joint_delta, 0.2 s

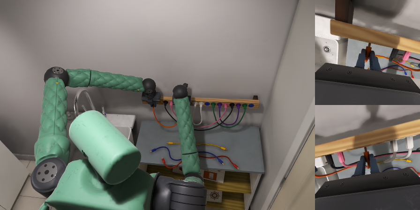R joints 28 0 -14 100 3 -107 11, 844 -100 278, 34 2 -94, 7 -100 0, 14. L joints 97 29 -119 96 -98 60 -107, 833 89 277, 17 1 -98, 6 -100 0, 14. Torso joints 922. Camera -262 -316 1534, 64 22 -73, 21 -97 -11

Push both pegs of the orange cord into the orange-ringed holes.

R512498502479501511499486 L496494503479504500485486
